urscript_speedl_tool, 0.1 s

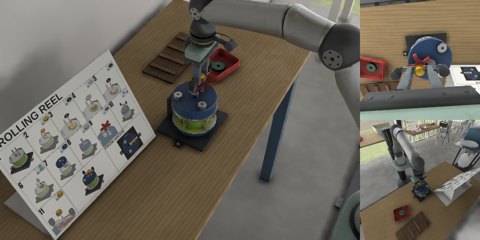R 63 875 981, 0 100 0, -50 0 -87, 33. Camera 1056, 0 74 68, 100 -1 0

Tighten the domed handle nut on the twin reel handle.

speedl(in_tool([0.000, 0.000, 0.000, 0.01, 0.00, -2.26]), a=5)
rq_move(178)
